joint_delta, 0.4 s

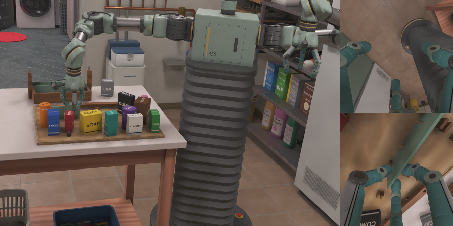R joints 89 87 -104 93 -123 98 -48, 340 -590 943, -10 -5 -99, -90 -42 11, 19, tips 0 -17 148, 15 9 148, -16 9 147. L joints 113 59 -79 119 -118 141 -58, 368 286 1214, 0 0 -100, 34 -94 0, 92, tips 0 53 146, 47 -27 147, -46 -27 147. Torso joints 434. Base. Camera 2045 -20 1648, -93 -9 -37, -13 99 8

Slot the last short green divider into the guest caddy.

R500500500500500500500481t500517495i499499500m503499499 L500500500500500500500499t500499500i500500500m500500500
